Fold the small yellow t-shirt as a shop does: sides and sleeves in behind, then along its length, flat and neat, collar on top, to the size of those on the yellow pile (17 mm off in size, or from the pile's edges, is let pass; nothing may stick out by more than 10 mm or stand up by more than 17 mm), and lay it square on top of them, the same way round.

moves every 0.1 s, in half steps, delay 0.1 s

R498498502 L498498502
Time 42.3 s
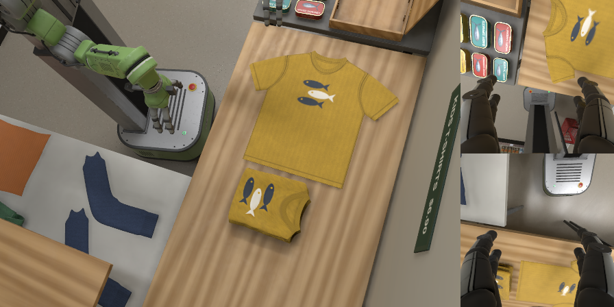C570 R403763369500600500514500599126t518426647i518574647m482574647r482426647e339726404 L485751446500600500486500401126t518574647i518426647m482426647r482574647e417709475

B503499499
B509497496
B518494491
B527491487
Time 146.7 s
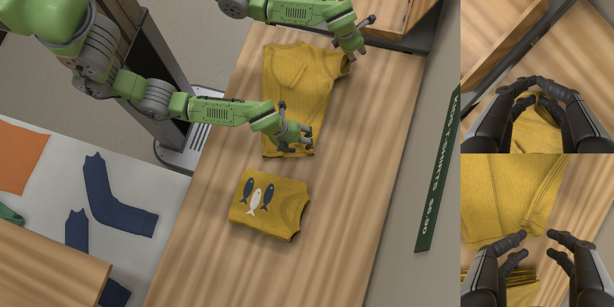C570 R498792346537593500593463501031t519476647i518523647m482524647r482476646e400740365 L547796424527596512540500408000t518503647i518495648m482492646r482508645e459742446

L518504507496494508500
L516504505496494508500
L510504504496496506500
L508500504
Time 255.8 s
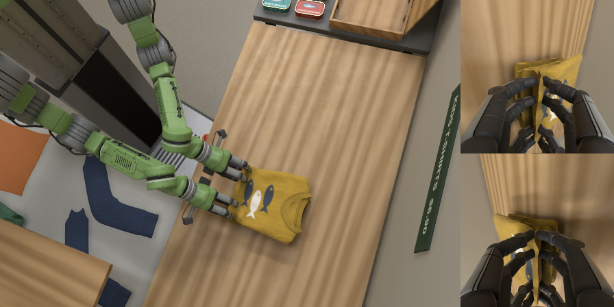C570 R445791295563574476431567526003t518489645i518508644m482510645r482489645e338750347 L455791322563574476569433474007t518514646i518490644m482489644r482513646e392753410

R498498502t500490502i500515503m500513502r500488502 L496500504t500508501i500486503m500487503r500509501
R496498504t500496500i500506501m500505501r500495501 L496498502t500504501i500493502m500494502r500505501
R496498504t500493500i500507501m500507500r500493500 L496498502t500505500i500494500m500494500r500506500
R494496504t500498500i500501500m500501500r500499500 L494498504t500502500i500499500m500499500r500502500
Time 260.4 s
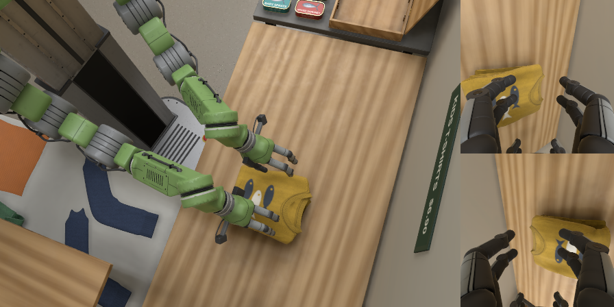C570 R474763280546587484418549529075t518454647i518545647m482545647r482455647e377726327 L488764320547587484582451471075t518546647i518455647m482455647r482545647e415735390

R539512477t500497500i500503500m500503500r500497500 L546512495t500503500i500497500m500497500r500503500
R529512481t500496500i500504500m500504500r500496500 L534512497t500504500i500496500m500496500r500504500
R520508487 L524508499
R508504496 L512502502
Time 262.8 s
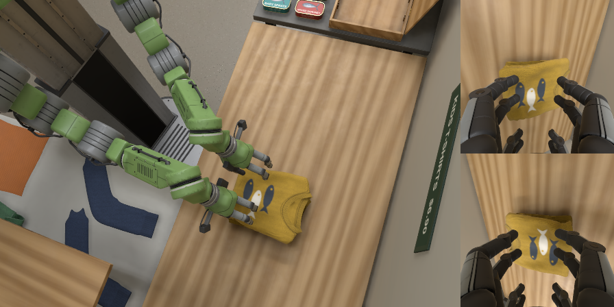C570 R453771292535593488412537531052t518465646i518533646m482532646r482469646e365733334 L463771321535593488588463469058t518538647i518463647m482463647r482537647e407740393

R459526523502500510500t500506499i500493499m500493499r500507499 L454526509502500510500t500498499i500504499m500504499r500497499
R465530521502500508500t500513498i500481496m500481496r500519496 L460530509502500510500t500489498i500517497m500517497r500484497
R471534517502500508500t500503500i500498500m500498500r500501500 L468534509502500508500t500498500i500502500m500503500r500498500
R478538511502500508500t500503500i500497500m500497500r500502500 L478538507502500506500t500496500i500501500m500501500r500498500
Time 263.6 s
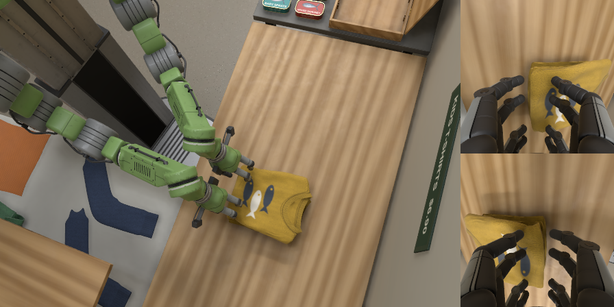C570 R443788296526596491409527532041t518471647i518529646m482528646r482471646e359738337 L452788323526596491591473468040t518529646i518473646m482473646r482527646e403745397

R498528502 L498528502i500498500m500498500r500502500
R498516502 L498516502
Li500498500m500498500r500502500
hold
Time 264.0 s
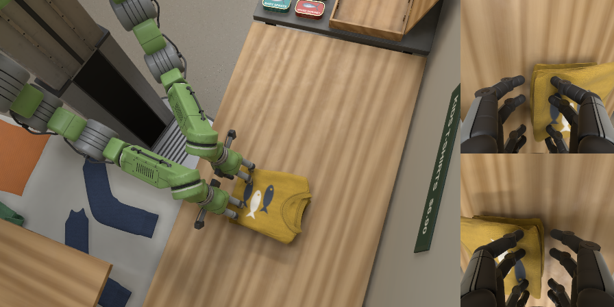C570 R443792296526596491409528532042t518471647i518529646m482529646r482471647e358740337 L452792323526596491591472468041t518529646i518471646m482472646r482528646e402745398

hold
R500500502
hold
R502498502 L502500502r500501501
R504498500 L504500500
R506500500 L506498500
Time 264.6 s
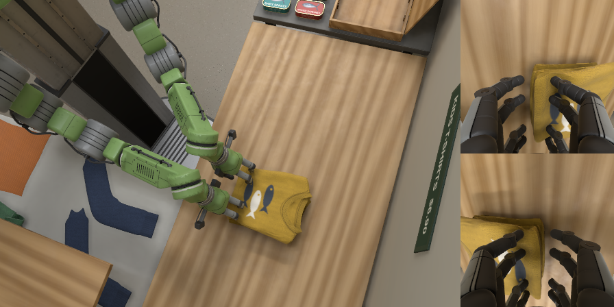C570 R443792296526596491409528532042t518471647i518529646m482529646r482471647e359739337 L453792323526596490591472468042t518529646i518471647m482471647r482529647e403745397

R506500500 L508498500r500501500
R508498500 L508500498
R508498498 L508500498
R508500498r500499499 L508498498
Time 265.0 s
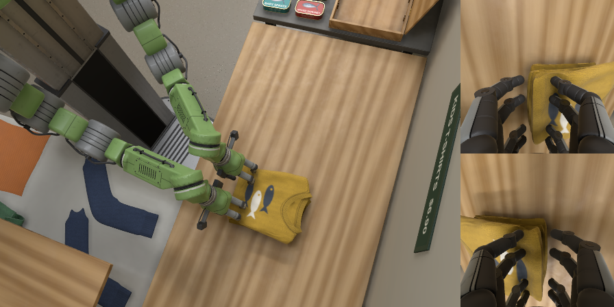C570 R445792296526596491409528532042t518471647i518529646m482529646r482471647e360739336 L455793323526596491591473468042t518529646i518471647m482471647r482529647e404745396

R508500498 L508498500
R508498500 L508500500
R506498500 L506500500
R504498500r500499501 L504500500
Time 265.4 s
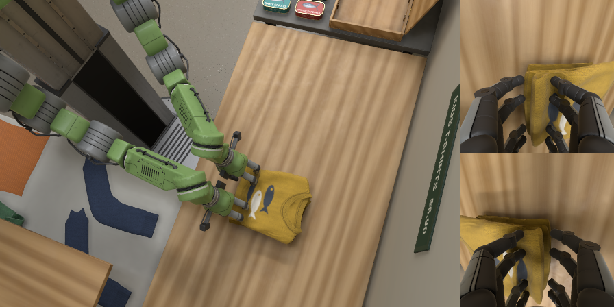C570 R447793295526596491409527532042t518471647i518529646m482529646r482471646e362738336 L456793322526596491591472468042t518529646i518471647m482471647r482529647e404744396

R502498500r500500501
hold
L500498502
Lt500501500
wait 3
Lt500500501
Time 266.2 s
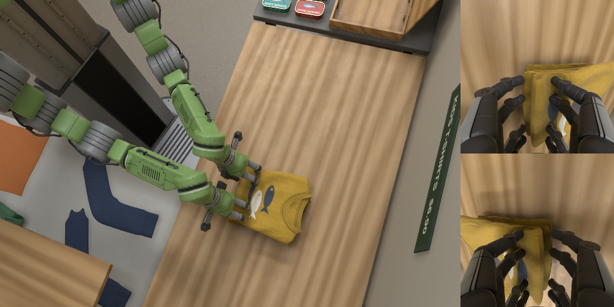C570 R447793295526596491409528532042t518471647i518529646m482529646r482471647e362738335 L457793322526596490591472468042t518529647i518471647m482471647r482529647e405744395

Rt500502500i500497500m500498500r500502500 Lt500497501i500502500m500502500r500498500
R502498502500500498500t500505499i500493499m500493499r500507499 L502498500500500498500t500495499i500508498m500508498r500492498
R504500500498500494500t500513496i500482495m500482495r500519495 L504500500498500494500t500486496i500521494m500521494r500478494
R504500500498500492500t500523492i500469488m500468488r500532487 L504500500498500492500t500477491i500533487m500533487r500467487
R502500500498500494500t500523491i500470487m500468486r500531486 L502500500498500494500t500474488i500535482m500535482r500464482
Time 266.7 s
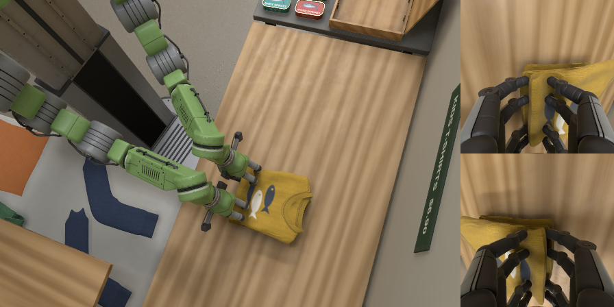C570 R448792294529595490410531532011t518485643i518512642m482513642r482488642e361739336 L458792322529595490590469469009t518515643i518490641m482489642r482513643e404744396

R500500500498500496500t500517494i500478491m500477490r500523490 L500500502498500496500t500483493i500522490m500524489r500474488
R500500502t500513496i500484494m500482493r500520492 Lt500488496i500514495m500517494r500480492
Rt500511496i500487495m500484494r500517493 Lt500489497i500512496m500516495r500481493
Rt500512496i500485494m500483493r500519492 Lt500485494i500518492m500521490r500476489
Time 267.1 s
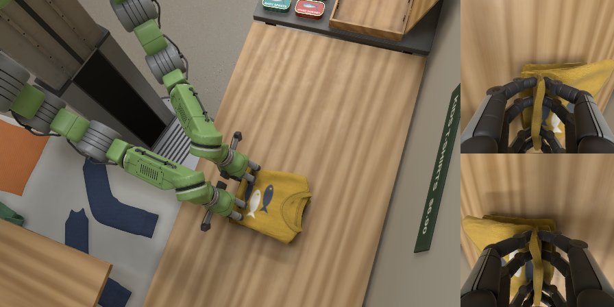C570 R449792294531594489411533531003t518489643i518508642m482509642r482490643e361739336 L458792321531594489589467469004t518513644i518493642m482490643r482513644e404745396

R498500500500500502500i500486494r500518492 L500500502502500502500t500484493i500519491m500522489r500475488
Rt500515494i500481491m500479490r500522489 Lt500480490i500525487m500527485r500469483
R498500502502500504500t500519491i500476487m500474486r500528485 L500500502502500504500t500477488i500528483m500531482r500466480
R498500502502500506500t500522488i500472483m500470482r500531481 L498500502502500506500t500476487i500529481m500532480r500465478
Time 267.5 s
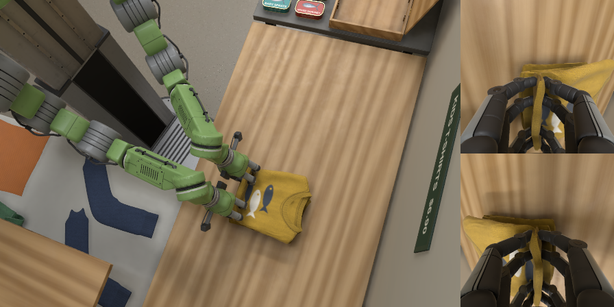C570 R449792294530595490410531532002t518489644i518508643m482509643r482490644e361739336 L458792321530595490590469469003t518512644i518493642m482491643r482512644e404744396

R496500502502500506500t500524486i500469480m500467479r500534478 L496500502502500506500t500475486i500530480m500533479r500464477
R496500502502500506500t500525485i500468479r500535477 L496500502502500506500i500531480m500533479r500463477
Rm500467478
hold
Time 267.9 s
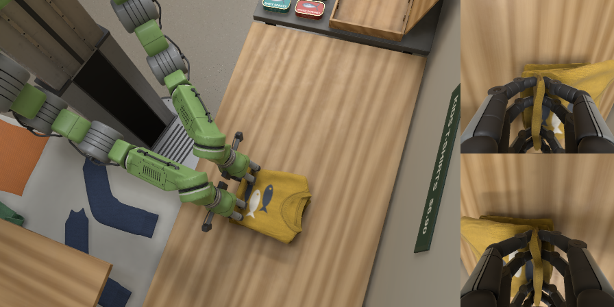C570 R448792294526596491409528532002t518490644i518508643m482509643r482490644e363738335 L458792321526596491591472468003t518512644i518493642m482491643r482512644e405743395

hold
hold
R498500502
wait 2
R498494502502500498500 L498494502496500500500
R500486502504502494500 L500486502494498498500
R502478502506502490500 L502478500490498496500
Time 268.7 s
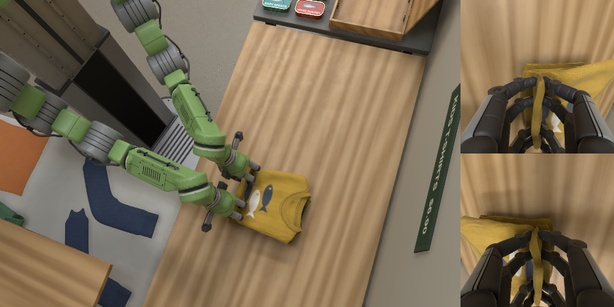C570 R448791295528596492410529533002t518490644i518508643m482509643r482490644e362738335 L458791321527596489591471469003t518512644i518493642m482491643r482512644e405744396

R504468502506502488500 L502472498486498494500
R506464502508504486500 L504466498484496493500
R508462500509504484500 L508462498482496493500
R512462498507502484500 L510462498484498493500r500463476
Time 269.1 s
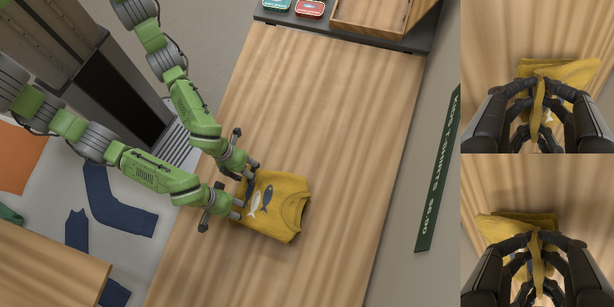C570 R450783294539592497415537537002t518490644i518508642m482509643r482490644e360737335 L459783320532592477590463476003t518512644i518493642m482491643r482512644e403746399

R512464500506500486500 L512462496486500492500m500534479
R514464500504500488500 L514464494490500494500
R514464498504500490500 L514464496492500494500t500475486
R516464495502500492500 L514464496494500494500
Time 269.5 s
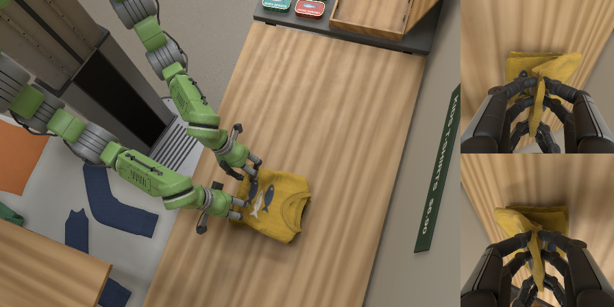C570 R453777294546589500418542538002t518490644i518508642m482509643r482490644e360736333 L462776319536589471588457479003t518512644i518493642m482491643r482512645e403746400

R516464495502500494500 L514466496496500496500m500533478
R516464495502500494500 L516464495496500496500
R518464495500500494500 L518466495496500496500
R518466495500500496500 L520466495
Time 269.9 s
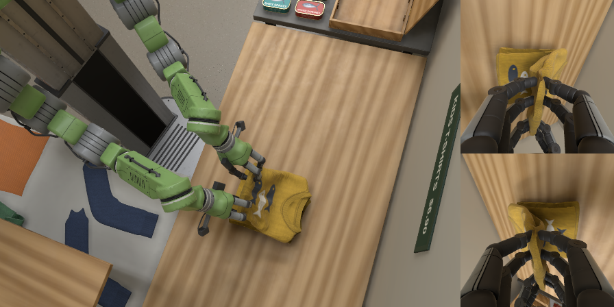C570 R457769293550587501420546539001t518490644i518508642m482509643r482490644e363734332 L466769317538587468587454480003t518512644i518493642m482492643r482512645e405744399

R518466495 L518466495498500498500
R518468495500500498500 L518466495498500498500
R520466497 L520466495
R520466497500500498500 L520468495500500498500
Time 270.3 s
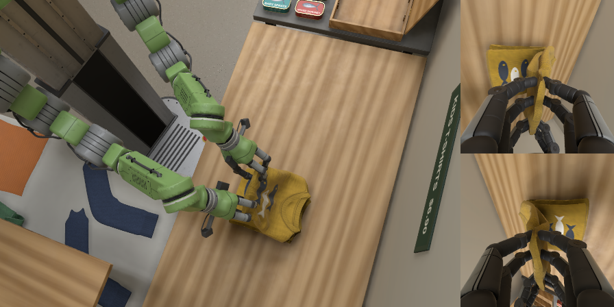C570 R463761291551586501421547539001t518490644i518508642m482509643r482490644e367730329 L471761316539586468586453481003t518512644i518493642m482492643r482512645e408741396

R520466495 L520468495r500462475
R520468495498500498500 L520468497498500498500
R520468497 L522466497
R522466497 L522466497t500474485
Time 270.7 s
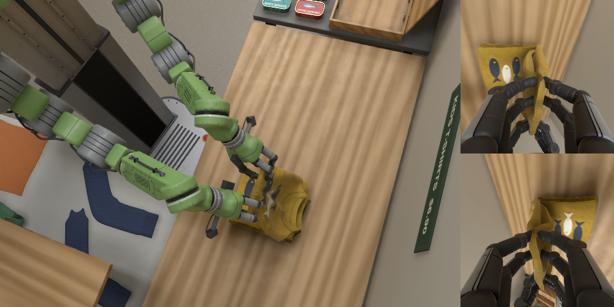C570 R467756290552586500421548538001t518490644i518507642m482509643r482490644e371726327 L475756315540585467586452481003t518512644i518493642m482492643r482512645e412737393

R522466497 L522466497
R520468497 L520468497500500498500
R520468497 L520468497
R520468497 L520468497
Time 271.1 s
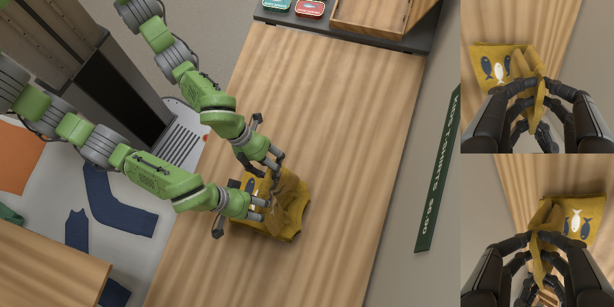C570 R472749289552586500421548538001t518490644i518507642m482509643r482490644e376721325 L480749314541585467586452481003t518512644i518493642m482492643r482512645e416733389

R520466497 L522466497
R520466497 L522466499
R522466499 L520466499
R520470499 L518470497
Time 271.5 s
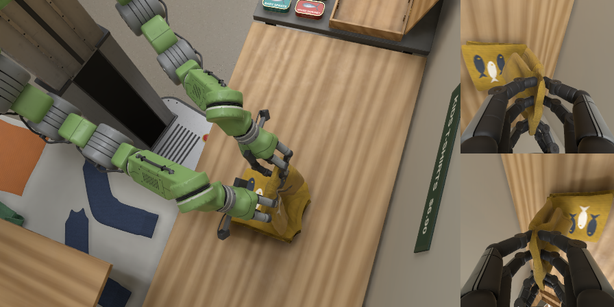C570 R477741288552586500421548538001t518490644i518507642m482509643r482490644e381715323 L486741313541585467586452481003t518512644i518493642m482492643r482512645e420728387

R516472499 L516474499
R512478500 L512478500
R508484502 L508484502
R502490502 L504490502
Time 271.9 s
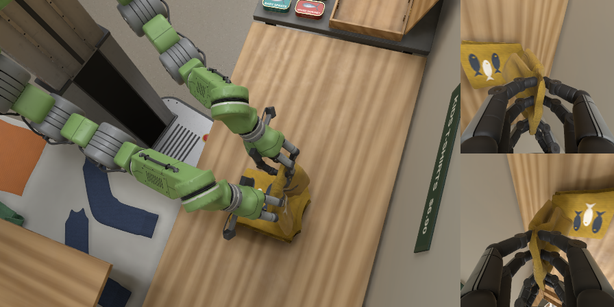C570 R480738288552586500421548538001t518490644i518507642m482509643r482490644e384711322 L488738312541585467586452481003t518512644i518493642m482492643r482512645e422725385

hold
hold
hold
hold
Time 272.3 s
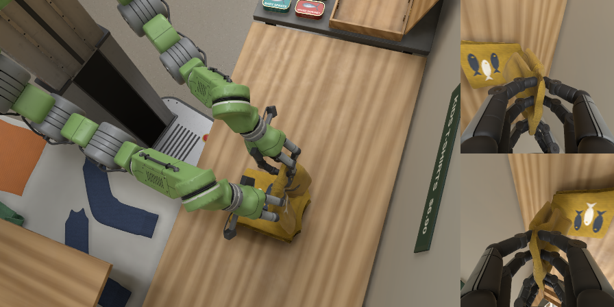C570 R480737288552586500421548538001t518490644i518507642m482509643r482490644e384711322 L489737312541585467585452481003t518512644i518493642m482492643r482512645e422724385

hold
hold
hold
hold
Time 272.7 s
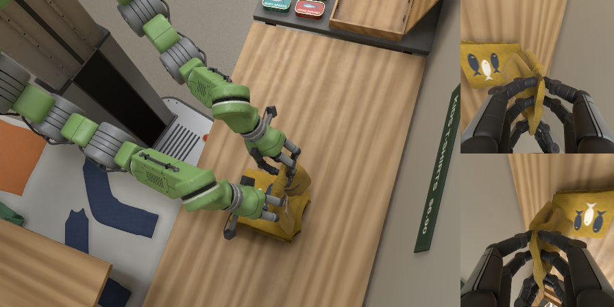C570 R480737288552586500421548538001t518490644i518507642m482509643r482490644e384711322 L489738312541585467585452481003t518512644i518493642m482492643r482512645e422724385

hold
hold
hold
hold
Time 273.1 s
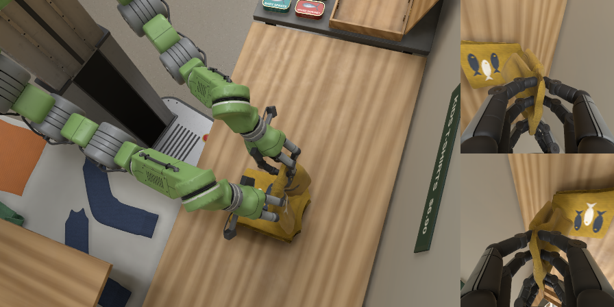C570 R480737288552586500421548538001t518490644i518507642m482509643r482490644e384711322 L489738312541585467585452481003t518512644i518493642m482492643r482512645e422724385

hold
hold
hold
hold
hold
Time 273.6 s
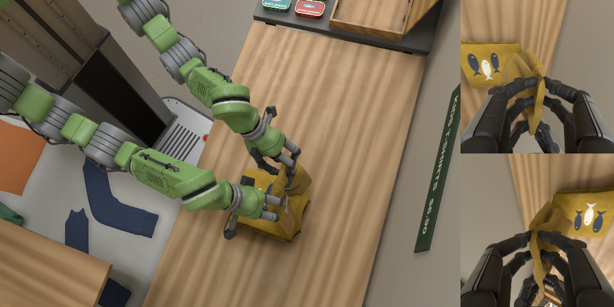C570 R480737288552586500421548538001t518490644i518507642m482509643r482490644e384711322 L489738312541585467585452481003t518512644i518493642m482492643r482512645e422724385

R498500502500502502500 L498498502502498502500
R498500500498504506500 L498500502506496506500
R498500500498504510500 L500500502508496508500
R500500500498506514500 L500500504510494510500
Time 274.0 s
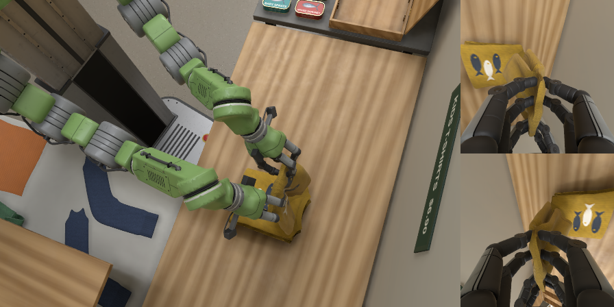C570 R480738287547588498419544540001t518490644i518508642m482509643r482490644e385709322 L489738312537588472588457481003t518512644i518493642m482492643r482512645e424722383

R500500500499508516500 L500500504510492512500
R498500500499510518500m500467478 L500500504512492514500
R498500500501510518500 L500500504512492514500
R498500500501510518500 L500500504510490514500
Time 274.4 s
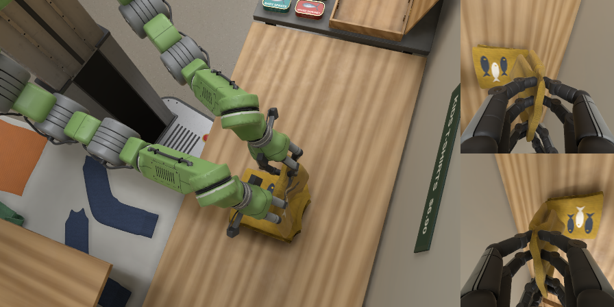C570 R480739286534594495417533545001t518490644i518508642m482509643r482490644e390702322 L489739313530594482593467483003t518512644i518493642m482491643r482512645e427715379

R498502502503510518500 L500502504508490514500
R498500502503510516500 L500502502507490516500i500531480
R498500502505510516500 L500500502507490516500
R500500502505510516500 L498500502507490516500m500534478
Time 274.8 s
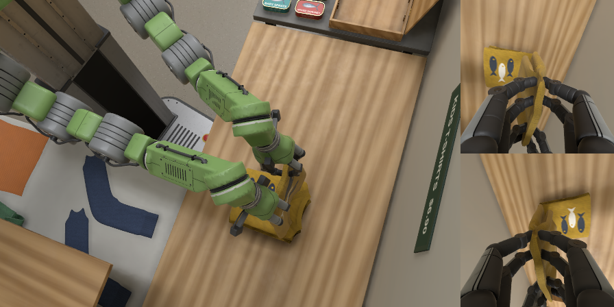C570 R480740286523597495417522551001t518490644i518508643m482509643r482490644e396694321 L489740313521597489597478488003t518512644i518493642m482491643r482512645e431707376

R500500502505512516500i500468479m500466478 L498500502505488516500
R498500502506512514500 L498500502503488516500
R498500502506512512500 L500500502502488514500
R496500502506512510500 L498500502502488512500i500532479
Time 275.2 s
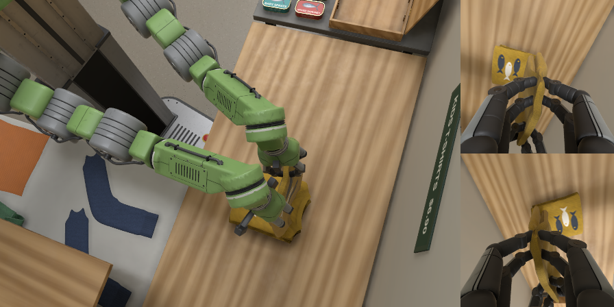C570 R480740286512599498420511559001t518490644i518508643m482509643r482491644e401684319 L489740313510599493599489496003t517512644i518493642m482491644r482512645e434700374

R496498504504508508500 L498498502500492510500
R494498504504506506500e518488491 L498498504500494506500e510482498
L496498504500496504500
hold
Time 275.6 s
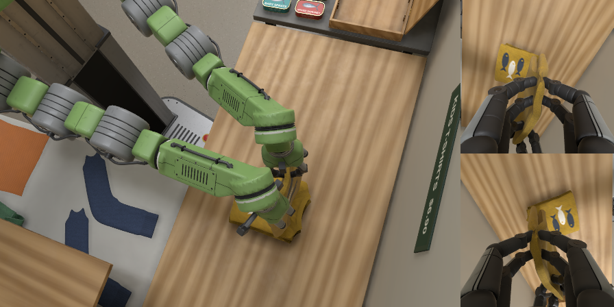C570 R480741286508600501423505563001t518491644i518508643m482509643r482491644e404681318 L489741313505600494600495501003t517512644i518493643m482491644r482512645e436696374

hold
hold
hold
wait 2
L496498506
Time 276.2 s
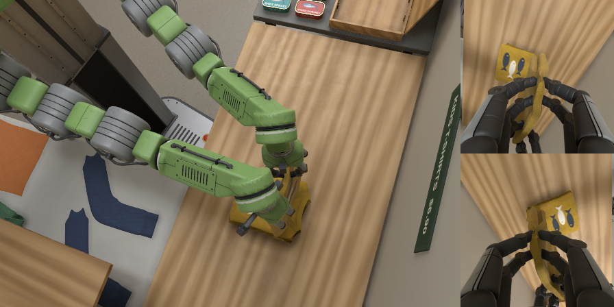C570 R480741286508600501422506563001t518491644i518508643m482509643r482491644e404681318 L489741313505600494600495501003t517512644i518493643m482491644r482512645e436696374

hold
hold
hold
hold
L496498504
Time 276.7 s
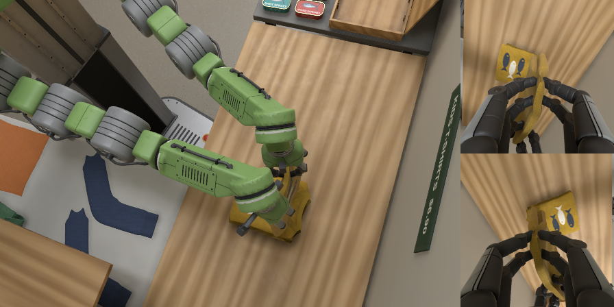C570 R480741286508600501422506563001t518491644i518508643m482509643r482491644e404681318 L489741313505600494600495501003t517512644i518493643m482491644r482512645e436696374

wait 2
R490498504502502500500 L492498504498498500500
R486498506504504500500e498514496 L488498506496496502500e500502500
R482498509506504498500e492528496 L486498508494496502500
R480498509508504498500e490530494 L484498509492496502500
